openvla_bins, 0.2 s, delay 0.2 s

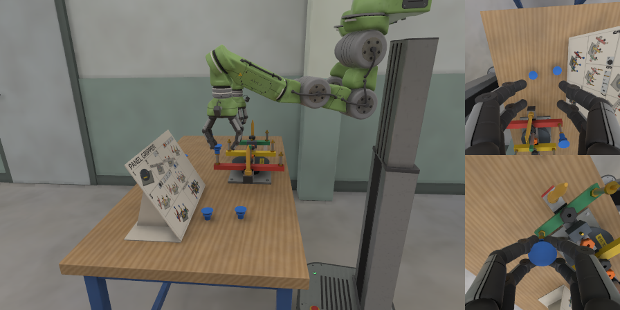R 27 -165 1559, 2 94 33, 72 22 -66, 7, tips 19 -13 145, 18 10 144, -18 10 144, -18 -10 144. L -28 -36 939, 2 94 34, -98 -4 18, 51, tips 18 33 147, 18 -33 147, -18 -34 146, -18 34 147. Base. Camera 572, -2 -94 -33

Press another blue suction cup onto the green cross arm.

128 132 129 128 128 128 0 128 128 128 128 128 128 128 128 128 128 128 128 128 128 128 128 128 128 104 128 128 128 128 128 128 128 128 128 128 128 128 128 128 128
